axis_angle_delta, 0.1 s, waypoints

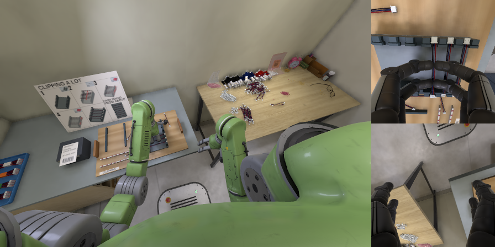R 282 -219 113, 9 -3 -100, 29 96 0, 126, tips 18 -79 144, 18 78 144, -18 78 144, -18 -78 144. L 455 72 51, 0 0 -100, -100 -6 0, 0, tips 18 8 130, 18 -7 131, -18 -7 131, -18 8 130. Base. Camera 98 -18 714, 51 -14 -85, -25 -97 0

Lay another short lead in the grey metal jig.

right position: 0.0 0.0 0.0; rotation: 0.12 -0.99 0.10 0.1; thumb: 0.0 0.0 0.0; index: 0.0 0.0 0.0; middle: 0.0 0.0 0.0; ring: 0.0 0.0 0.0
left position: 0.0 0.0 -0.5; rotation: -0.10 -0.24 -0.97 0.8; thumb: 0.0 -0.2 -0.1; index: 0.0 0.5 -0.3; middle: 0.0 0.6 -0.4; ring: 0.0 -0.5 -0.3
base: 0.0 0.0 0.0
